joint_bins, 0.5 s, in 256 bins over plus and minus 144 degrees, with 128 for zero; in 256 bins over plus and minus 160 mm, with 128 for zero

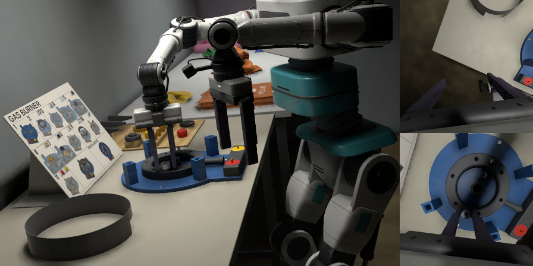R joints 93 -2 -109 58 -77 76 160, 533 27 55, 1 0 -100, -98 22 -1, 36. L joints 113 69 -107 96 -81 94 -151, 449 410 177, 0 0 -100, 5 -100 0, 128. Torso joints 345. Base. Camera 867 1587 587, -26 -92 -28, -94 31 -14

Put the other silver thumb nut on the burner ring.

133 135 130 135 129 131 118 72 128 128 128 128 128 128 128 255 128 128 128 128
